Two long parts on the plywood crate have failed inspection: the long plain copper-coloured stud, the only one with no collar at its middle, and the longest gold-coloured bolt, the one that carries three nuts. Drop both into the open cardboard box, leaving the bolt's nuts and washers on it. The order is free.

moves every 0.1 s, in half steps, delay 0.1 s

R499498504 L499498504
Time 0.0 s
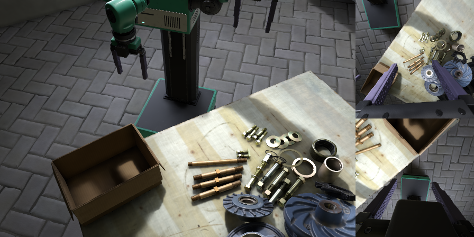C551 R455678445500600500405500532080e421631511 L547635445500600500595500468080e555610511

L501498501500498500500
L513500502499492501500
L531506500496482504500
L552512496494470508500
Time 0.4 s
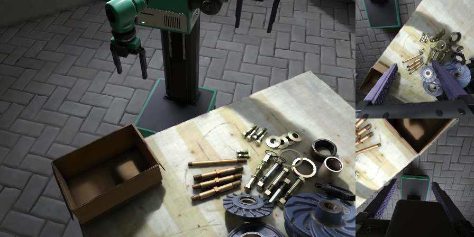C551 R455678445500600500405500532080e421631511 L549636445499600500596501472080e555610511

L572522497494456511500e544528505
L588534496496446515500e555540505
L598550494496438518500e559550506
R499500501 L602570493498430521500e561560508
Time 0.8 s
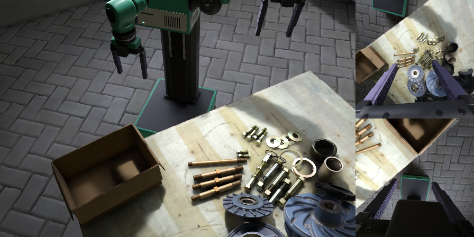C551 R455678445500600500405500532080e421631511 L566642443490599494599511506080e565616512

L598590491503426523500e561570505
L585612487510424524500e555582497
L567632483514426526500e548594489
L541646477518428524500e538602485
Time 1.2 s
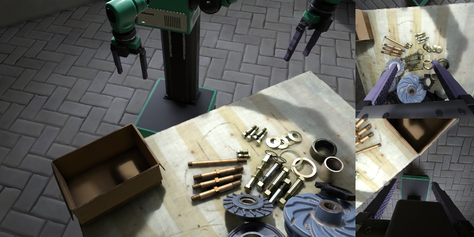C551 R455678445500600500405500532080e421631511 L586664441476596489577526558080e578631513

L512654469522432523500e524606476
L479654462524438522500e512606466
L448650453525446517500e495604460
L420636447525454514500e481592452
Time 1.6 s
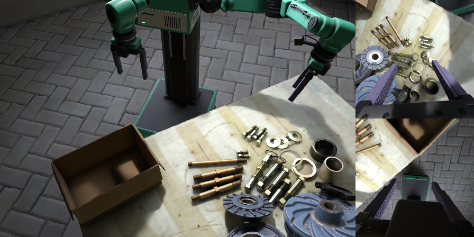C551 R455678445500600500405500532080e421631511 L588693434465593490541525588080e583654509

L400618446522460512500e468586447
L385596445520466509500e458574446
L378576449517472506500
L379554453513480502500
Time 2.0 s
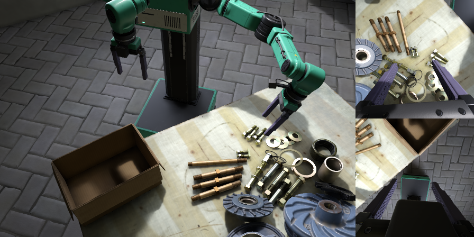C551 R455678445500600500405500532080e421631511 L565722420458591496508508599080e577672498

L386538460508484500500
L399524468506486500500
L415514476503490500500
L438506485500494500500
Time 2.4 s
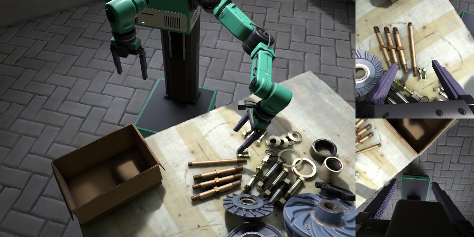C551 R455678445500600500405500532080e421631511 L541729412458591498496501600080e566681489

L463502491500496500500
L484498498
L496498501
hold
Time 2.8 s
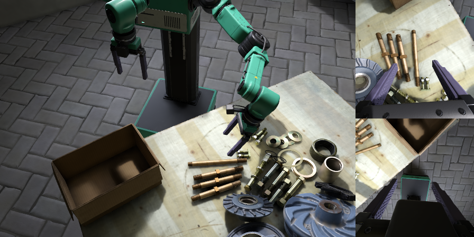C551 R455678445500600500405500532080e421631511 L534730410459591497494500600080e562683486

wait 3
L499496504
L500494506
hold
hold
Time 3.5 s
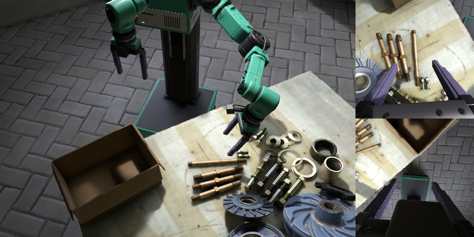C551 R455678445500600500405500532080e421631511 L534730410459591497494500600080e563683486

hold
R499502504 L497500503
R499512504e501516499 L497512503e501508499
R497528503e504534499 L499530504e501526499
R499544501e503546497 L500542503e499542499
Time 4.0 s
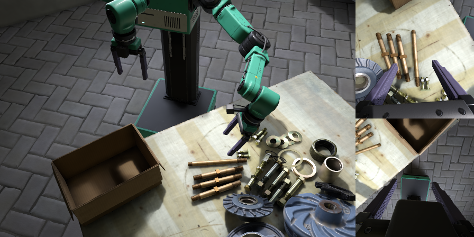C551 R455679445500600500405500532080e421632511 L534731410459591497494500600080e563683486

R500550503e500548497 L500548503e496546499
R500548503e499546499 L500548503e496544499
R499540504e501542499 L500538503e497540497
R497530503e506540500 L499528501e497538497
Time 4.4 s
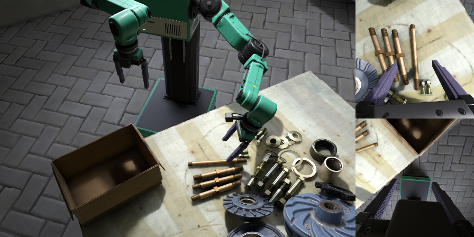C551 R455690445500600500405500532080e420641511 L534742410458591497494500600080e563693487

R497516503e508530500 L499516501e499528496
Le497512497
hold
hold
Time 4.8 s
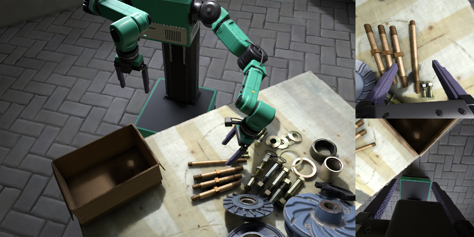C551 R455694445500600500405500532080e421647511 L534746410458591497494500600080e563698486

hold
L499500504500500500460
L496504504500500500460
L494510503500500500460
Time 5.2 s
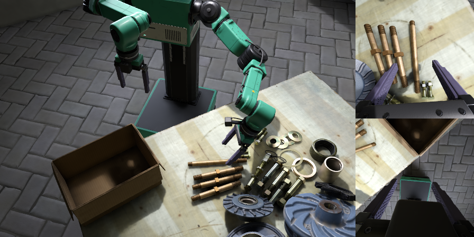C551 R455694445500600500405500532080e421647511 L534746410458591497494500600080e563698487

L490516501500500500460
L486520503500500500485
L480534503
L476546501
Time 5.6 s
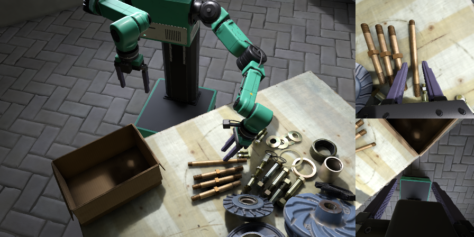C551 R455694445500600500405500532080e421647511 L532750410458591497494500600032e563700487

L479544501
L483532500
L487522501
L489518503
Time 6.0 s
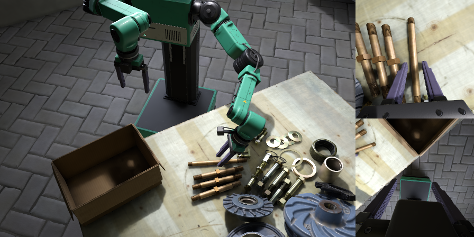C551 R455694445500600500405500532080e421647511 L528759410458591498494500600032e560703486

L494510503
hold
hold
L499498501499502499468
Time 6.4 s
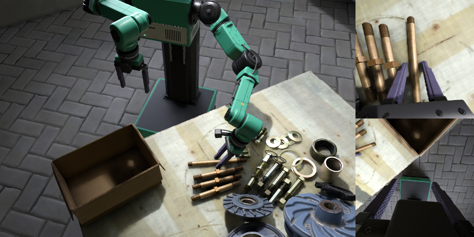C551 R455694445500600500405500532080e421647511 L527762410458591497494500600032e559704486

hold
L500500503500500500500
hold
hold
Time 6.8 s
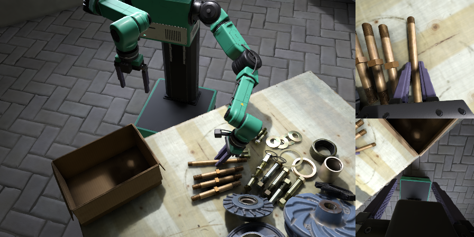C551 R455694445500600500405500532080e421647511 L527762410459591498495500600017e559704486

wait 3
R494500506 L500476503
R489500511 L500450503
R479498518 L494416503496498501500
R470496524 L487394504494498503500
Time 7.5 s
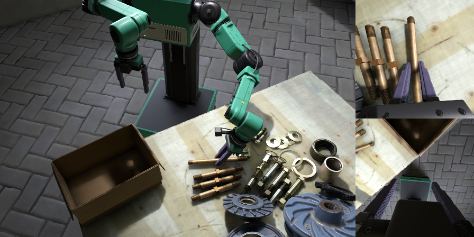C551 R454694446500600500405500532080e419647511 L527758410459591498494500600017e560703486

R461496529 L473390504494498503500
R457498531 L458396499493496504500
R453500532 L439410495491496506500
R450498535 L422424492491496506500
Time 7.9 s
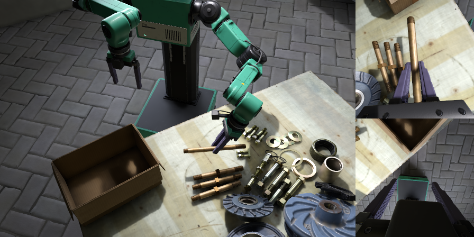C551 R447694451500600500405500532080e410645515 L522736410458590492492504600017e563698486

R449498536e456494532 L410438490490494504500
R450500535 L401450490490494504500
R453498535 L398462490491494506500e455498474
R456498532 L396472487491494506500e449498474
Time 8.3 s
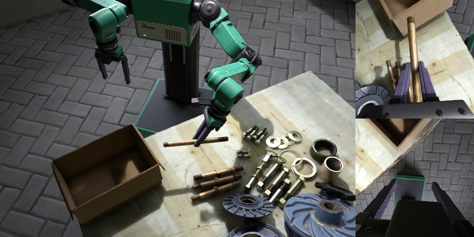C551 R436694458500600500405500532080e399644522 L503723407456588485487511599017e556698481

R463498528 L394478489490496504500e444500474
R467498524 L394482489490496504500e438502477
R476498518 L394486489493496504500e432498479
R484498513 L393488490493496504500e430494482
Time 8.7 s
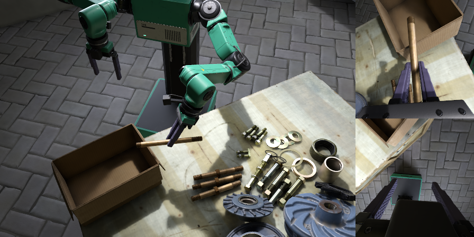C551 R428694463500600500405500532080e392645529 L480719404454586478483516597017e544698476

L393494490493496504500e428492486
L393496490493496504500e425488489
L394498491491496503500e421486493
L395498493491496503500e418482499
